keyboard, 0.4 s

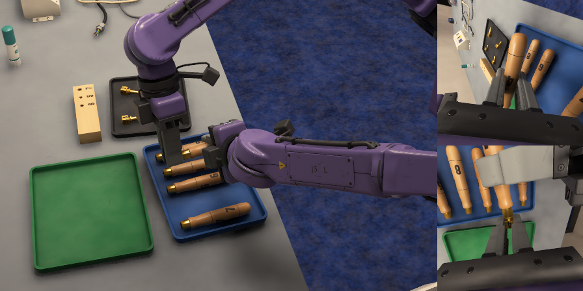R -89 855 922, 12 96 -25, 39 -28 -88, 13. L -19 862 954, -34 56 76, 23 83 -51, 21. Camera 976, -1 67 74, 100 1 0

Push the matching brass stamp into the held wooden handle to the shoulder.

R> d2 x13 L> r1 z13
